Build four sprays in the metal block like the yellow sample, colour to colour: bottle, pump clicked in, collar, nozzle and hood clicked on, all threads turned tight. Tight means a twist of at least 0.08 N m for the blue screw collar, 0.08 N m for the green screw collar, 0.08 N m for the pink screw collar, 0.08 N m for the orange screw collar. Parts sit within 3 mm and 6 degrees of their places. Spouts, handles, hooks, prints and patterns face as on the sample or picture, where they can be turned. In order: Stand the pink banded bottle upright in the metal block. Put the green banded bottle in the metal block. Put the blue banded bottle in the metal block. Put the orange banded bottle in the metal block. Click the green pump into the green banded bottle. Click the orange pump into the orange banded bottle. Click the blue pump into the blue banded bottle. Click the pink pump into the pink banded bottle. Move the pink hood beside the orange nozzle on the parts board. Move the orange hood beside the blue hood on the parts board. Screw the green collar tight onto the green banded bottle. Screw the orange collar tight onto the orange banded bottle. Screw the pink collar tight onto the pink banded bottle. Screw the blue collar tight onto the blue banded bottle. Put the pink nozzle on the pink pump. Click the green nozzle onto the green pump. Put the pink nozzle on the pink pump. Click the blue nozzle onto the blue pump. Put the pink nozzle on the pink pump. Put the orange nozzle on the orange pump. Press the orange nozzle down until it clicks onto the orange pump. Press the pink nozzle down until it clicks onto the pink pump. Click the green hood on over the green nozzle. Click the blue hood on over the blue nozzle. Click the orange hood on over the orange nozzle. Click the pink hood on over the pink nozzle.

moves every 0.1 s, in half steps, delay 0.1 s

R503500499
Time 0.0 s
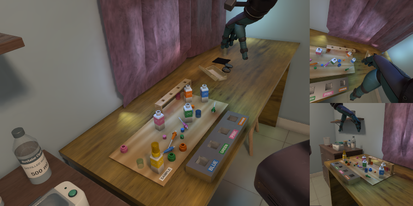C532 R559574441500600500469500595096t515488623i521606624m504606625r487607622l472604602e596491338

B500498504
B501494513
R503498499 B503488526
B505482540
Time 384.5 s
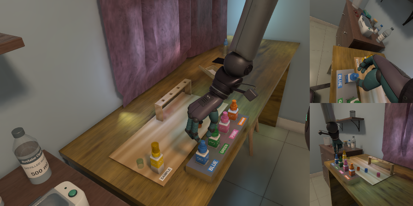C532 R526622393501600500405501468022t514528624i524565625m507565625r490540565l478539559e570484399

R500498500500498500500t501494500i500506500m500506500
R489498500499492502500
R476496501499484502500
R447492505499468502500t500498500e492512516
R420488507499454502500e470518495
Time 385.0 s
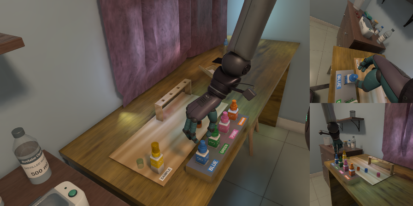C532 R524622393501600499407500465033t515523625i524570625m507571625r490540566l478539560e570485400

R396484508502442501500e443530469
R369484510502424501500e417548459
R349486511502410501500
R349502513501408498500
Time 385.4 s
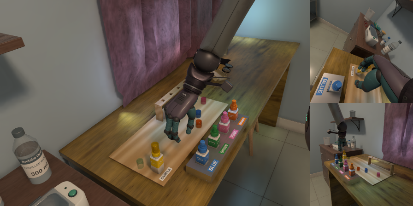C532 R507619394499600500422499437034t515522625i524571625m507571625r490540566l478539560e562490397

R357520514501414498500
R378552514500426500500
R401588510501440503500
R435606507501460503500
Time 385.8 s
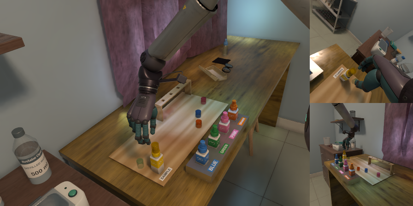C532 R481622396501600499464500407034t515522625i524571625m507571625r490540566l478539560e544509396

R464598503501478503500
R488568502
R497534501
R502512501
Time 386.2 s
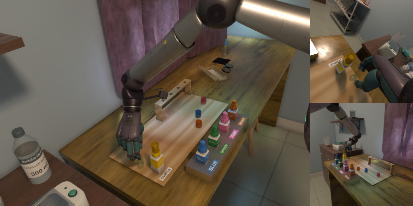C532 R473639397501600500482500402034t515522625i524571625m507571625r490540566l478539560e535530397

R502502501
hold
hold
hold
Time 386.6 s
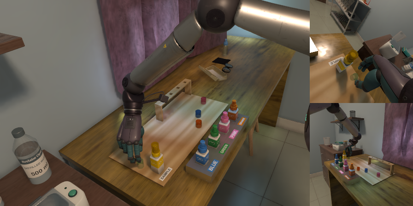C532 R473641397500600500482500402034t515522625i524571625m507571625r490540566l478539560e535532397

R504500501
R504504501
R506516502
R504526501e497524512
R504534501
R503536503
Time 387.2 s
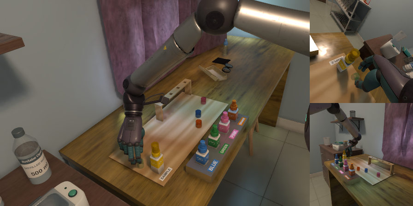C532 R473643398500600500482500402034t515522625i524571625m507571625r490540566l478539560e534533398

R502528501
R502518501500500500500t500506500i500496500m500495500
R503508499500502500500
Rt500506500i500496500m500495500
